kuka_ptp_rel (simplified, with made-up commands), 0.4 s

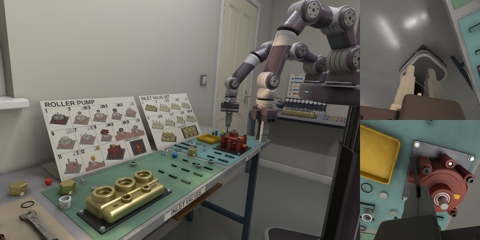R joints -29 67 13 60 0 40 116, 510 60 126, 0 0 -100, -100 -4 0, 5. L joints 31 28 46 89 2 17 -1, 363 368 151, 0 -1 -100, 52 -85 1, 19. Torso joints 894. Base. Camera 453 1260 378, 26 -94 -20, -96 -28 5

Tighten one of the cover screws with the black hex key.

R: PTP_REL {A1 -2.09, A2 4.54, A3 -2.97, A4 -6.00, A5 0.12, A6 4.45, A7 -22.19}
R: GRIP(0.1)
L: PTP_REL {A1 -0.03, A2 0.01, A3 -0.01, A4 -0.01, A5 -0.03, A6 0.01, A7 0.05}
